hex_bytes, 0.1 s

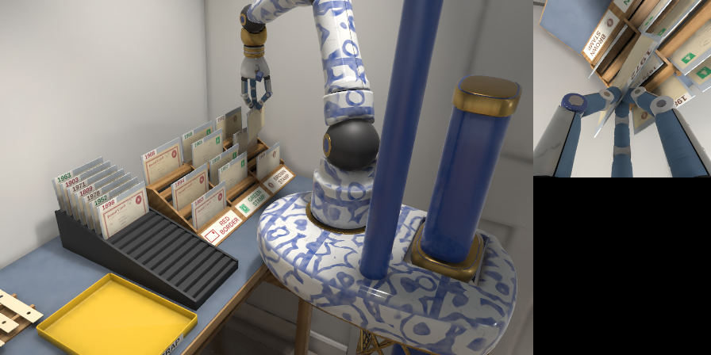R -20 446 1290, 4 100 3, -94 3 34, 0, tips 0 -10 146, 5 3 147, -6 4 146. Base. Camera 704, 2 47 88, 100 -3 0

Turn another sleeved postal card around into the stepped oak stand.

7E48278F57FC7FD89FFFF800800800800800800800800800800800800
